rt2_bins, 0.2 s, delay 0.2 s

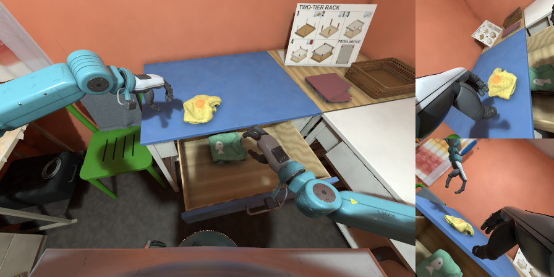R 432 -136 880, 63 31 -71, 66 27 71, 42, tips 15 18 124, 21 76 126, 4 76 125. L 565 154 933, 14 -10 -98, -79 59 -18, 38, tips 14 -20 124, 21 -73 125, 4 -73 125. Base. Head 0 55. Camera 165 0 1290, 57 0 -82, 0 -100 0

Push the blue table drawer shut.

0 104 118 121 133 114 123 142 128 128 128 128 128 128 128 128 128 128 128 128 128 128 128 152 128 128 128 128 128 128 128 128 128 128 128 128 128 128
